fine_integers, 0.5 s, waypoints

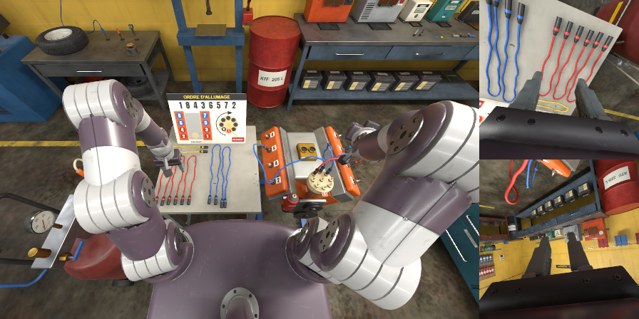R 444 -427 1273, 73 -46 -51, 53 85 0, 30. L 399 283 1067, 4 3 -100, -14 99 3, 56. Base. Head 0 57. Camera 12 0 1751, 54 0 -84, 0 -100 0
44369,-42738,127297,5862,20380,-3326,2968,39879,28298,106665,-2214,30915,436,5636,0,0,0,10,9994

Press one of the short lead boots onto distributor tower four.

44413,-42732,127284,5861,20377,-3326,2968,36700,25838,92881,-87,35764,-116,5636,1,6,-1,6,9992
